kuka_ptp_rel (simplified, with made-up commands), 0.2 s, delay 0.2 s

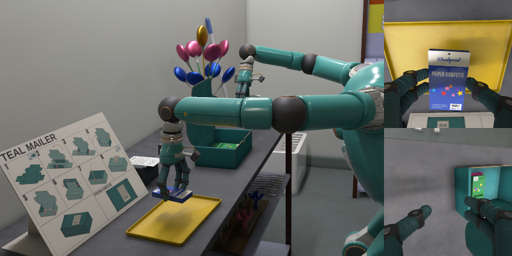R joints 101 73 -53 86 112 -89 -50, 565 -212 152, -1 41 -91, 0 91 41, 49, tips 0 -34 146, 12 32 147, -12 33 147. L joints 103 89 -74 68 100 -86 -95, 571 519 85, 6 0 -100, 15 99 1, 51, tips 0 34 145, 12 -34 147, -12 -34 146. Torso joints 369. Base. Camera 78 1544 593, 37 -89 -28, -93 -37 -6

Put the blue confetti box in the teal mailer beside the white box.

R: PTP_REL {A1 -0.32, A2 -0.07, A3 -0.09, A4 0.01, A5 -0.06, A6 0.21, A7 -0.11}
R: GRIP(49.7)
L: PTP_REL {A1 2.49, A2 -1.70, A3 -1.39, A4 5.96, A5 0.13, A6 0.21, A7 6.57}
L: GRIP(36.3)
SET_torso({t1 1.8})
